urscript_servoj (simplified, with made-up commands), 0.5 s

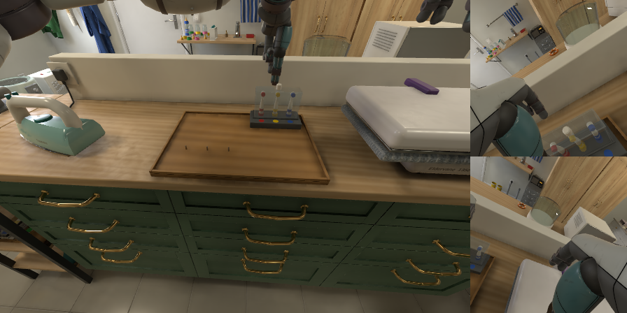R joints 149 48 -75 104 -98 97 -126, 732 -186 320, 0 0 -100, 100 0 0, 119, tips 21 -14 152, 30 130 154, 6 130 155. L joints 151 35 -99 97 76 -85 77, 834 101 177, -1 -1 -100, -96 -28 1, 51, tips 22 -9 154, 22 -108 155, 9 -54 93. Torso joints 283. Camera 259 26 341, 73 24 -65, 31 -95 0
right: servoj([2.5981, 0.8332, -1.3046, 1.8098, -1.7124, 1.6877, -2.1951])
right: rq_move(0)
right: set_thumb([0.021, -0.014, 0.152])
right: set_index([0.030, 0.130, 0.154])
right: set_middle([0.006, 0.130, 0.155])
left: servoj([2.6401, 0.6141, -1.7251, 1.6876, 1.3208, -1.4811, 1.3498])
left: rq_move(145)
left: set_thumb([0.022, -0.009, 0.154])
left: set_index([0.022, -0.108, 0.155])
left: set_middle([0.009, -0.054, 0.093])
set_torso([0.283])

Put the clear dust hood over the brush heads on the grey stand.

right: servoj([2.5977, 0.8343, -1.3047, 1.8106, -1.7126, 1.6875, -2.1955])
left: servoj([2.6939, 0.7904, -1.6252, 1.8578, 1.3627, -1.6019, 1.3106])
left: rq_move(142)
left: set_index([0.022, -0.109, 0.155])
left: set_middle([0.009, -0.054, 0.092])
